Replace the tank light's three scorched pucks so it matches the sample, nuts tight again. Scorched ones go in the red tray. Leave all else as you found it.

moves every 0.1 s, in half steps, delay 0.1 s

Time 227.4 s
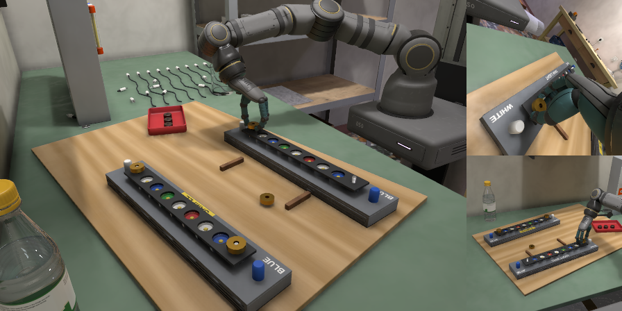C528 R511583448500600501571500430024t512518605i518555606m504554606e558531501

R500500500498622500500t501510498i499491498m500499499
R500500500498624500500t501515497i499489498m500497498
R500500500498624500500
R498500500500624500500t502513497
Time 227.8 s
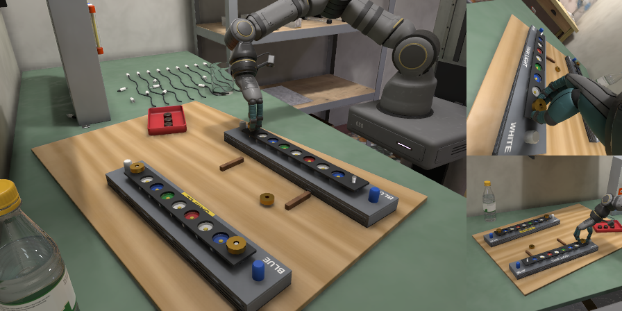C528 R511583448501600500506500400022t512519605i518554606m503554605e569518515

R498500500500614502500
R498502502500602502500
R500502502500586502500
R500502502500576500500
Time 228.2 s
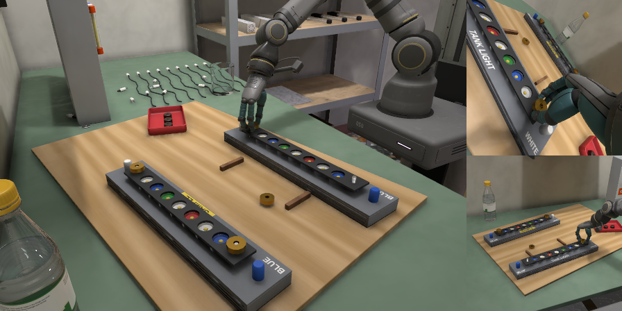C528 R510583448500600500439500421021t511520604i518554606m503554605e583501507

R500500502500570500500
R500500502500568500500
R500498500500568500500
R500498500500568500500
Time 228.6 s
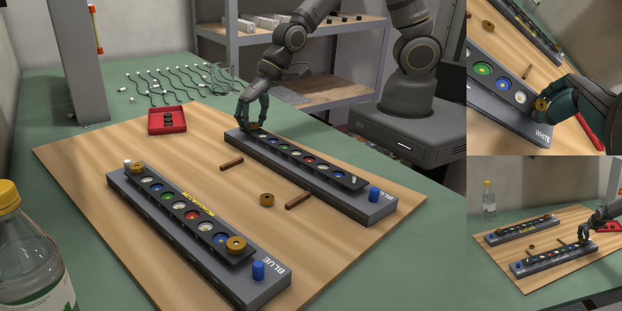C528 R510584448501600499410500456021t512521604i518554606m503555605e591493490

R500500500502572500500
R498498502502578500500
R498498502502592500500
R498498502502606502500e492522436
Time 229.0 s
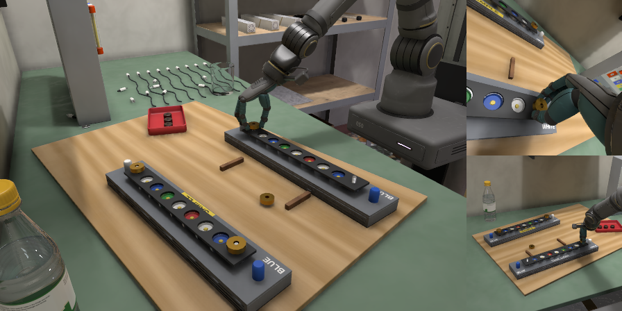C528 R510584448501600499400501499021t512521604i518554606m503555605e596493476

R498498500502616502500
R498498500502622502500
R498500500502622500500
R500500500502624500500
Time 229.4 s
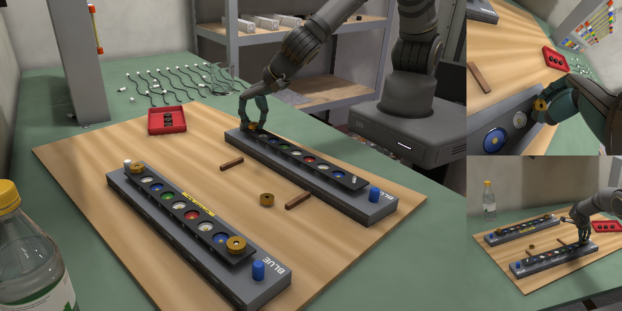C528 R510583449500600499422501563021t512520604i518554606m503554605e594498465

R500500500502624500500
R500498500500624500500
R500498500500622498500
R502500500500618498500
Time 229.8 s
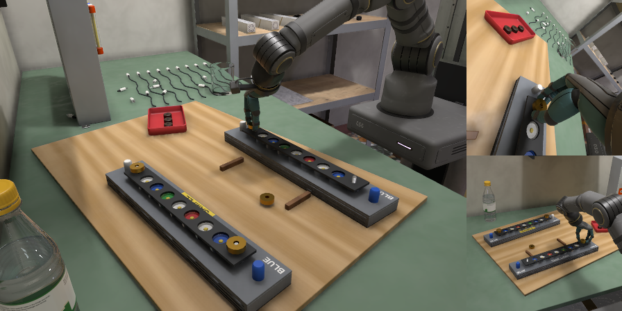C528 R510584449499600500489500599021t512520604i518554606m503554605e583511455

R502500500500584498500
hold
hold
R500498498500502500500t502510498i499491497
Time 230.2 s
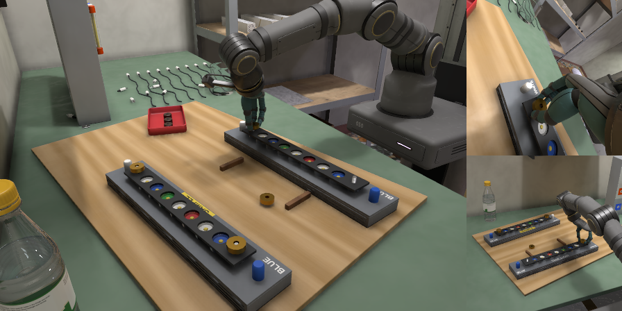C528 R510584449499600501543500590021t512520604i518554606m503554605e572524455

Rt502509498i499492497
Rt502510498i499491497
Rt502511498i500490497
Rt501510498i500491497
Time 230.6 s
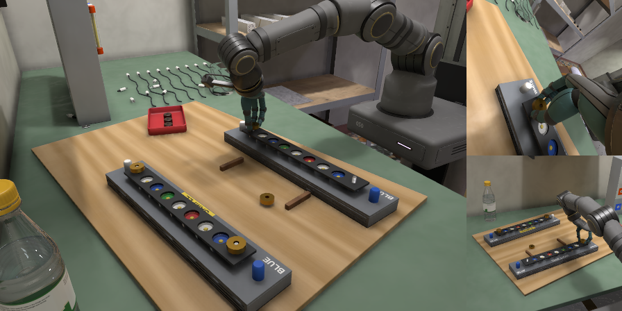C528 R510584449499600501544500590022t513520604i518555606m503554605e572524455

R500498500498496500500t500504499i500497499m500499499
R500498500498494500500t500499500i499501500m500501500
R500498500500484500500t500498500i499501500m500501500
R498500500500470500500t500498500i499501500m500502500
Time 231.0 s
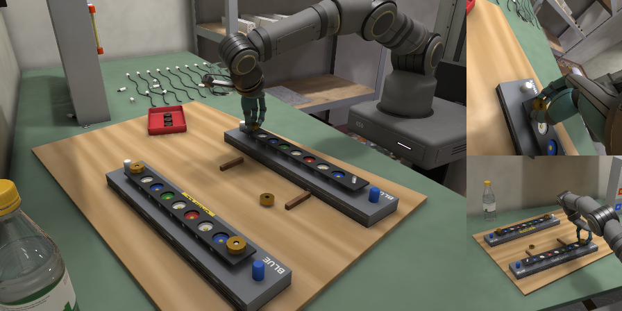C528 R510584449499600500542500591023t513520605i518556606m503555605e573524455

R498500500500438500500t500497500i500502500m500503500
R498498500500404500500t500495500i500505500m500506500
R500498500500384500500t500498500i500506499m500506500
R500498500500378500500i500504499m500504500
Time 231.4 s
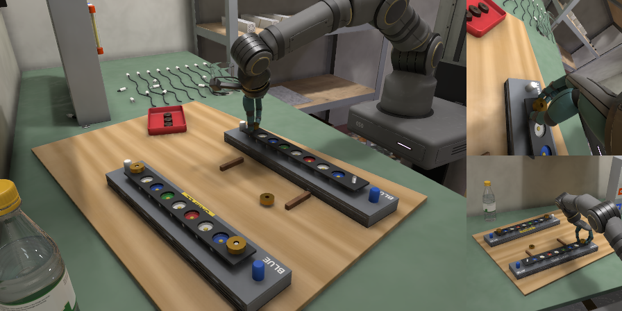C528 R510584449500600500510500600030t513517605i517559606m503559605e579516454

R500500500500378500500m500501500
R500500498500378502500t500501500
R500500498500380502500i500499500
R500500498500382500500
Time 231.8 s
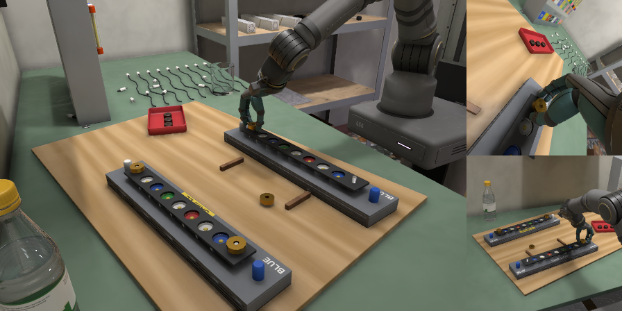C528 R510584448500600500438500578034t513516604i517563605m503562605e591501460

R500500500500384500500
R502500500498390500500
R502500500498400500500
R500498500498412500500
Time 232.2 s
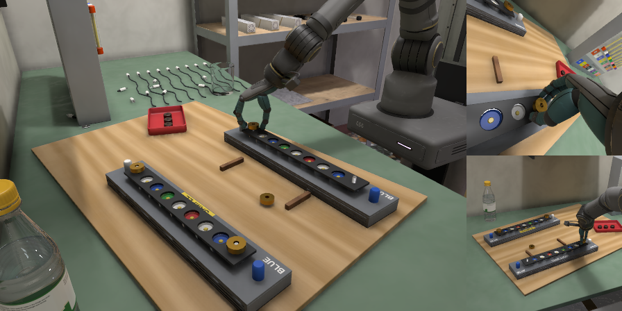C528 R510584448500600500401500516033t513517605i517562605m503562605e597494472

R496498500500422500500
R496500502500430500500
R498500502500434500500
R498500500498434500500e458522597
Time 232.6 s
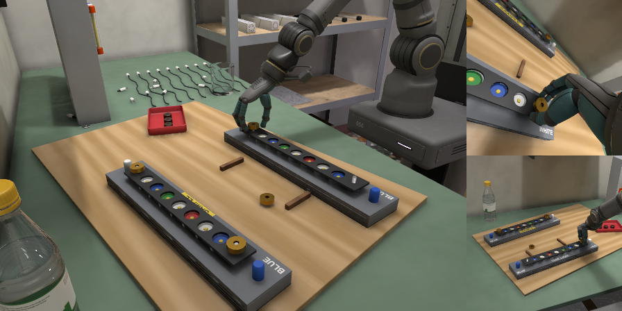C528 R510584448500600501406501465033t513517605i517562605m503562605e593493485

R498498498496432498500
R498496500496430498500
R498496500496424498500
R498498500498414498500
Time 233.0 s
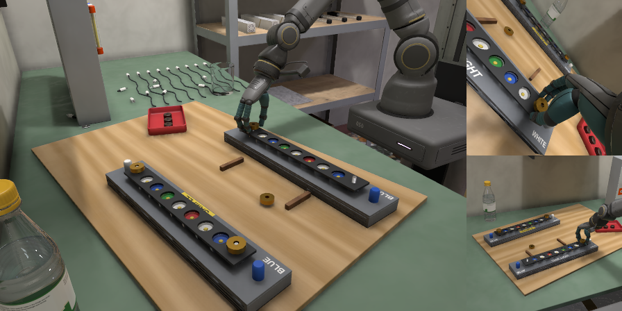C528 R511584448500600501429501430033t513517605i517562605m503562605e586497501

R498498500498400498500
R500498502500388500500
R500500502500382500500
R500502502500380500500
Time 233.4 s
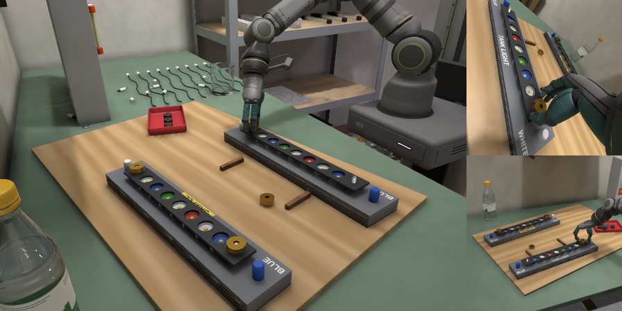C528 R510583448500600500481500402033t513517605i517562605m503562605e575511514

R500502500500380498500
R500500502500380498500
R500500502502380500500
R502500502502384500500
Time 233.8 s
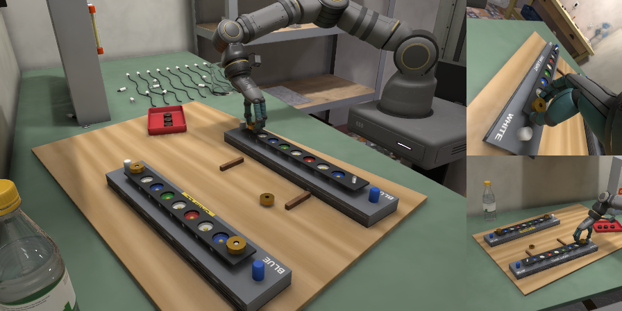C528 R510583448500600500553500415033t513517605i517562605m503562605e561527507

R502500500502416500500
hold
R502498500502488500500
hold
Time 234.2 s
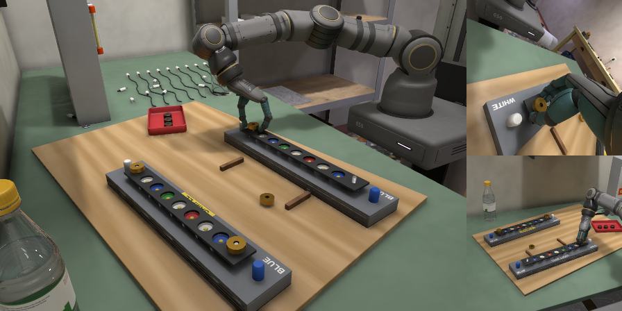C528 R510584449500600500590500455033t513517605i517562605m503562605e556536491

R500498500
hold
hold
R500498500500504500500t500502500i500498500m500498500
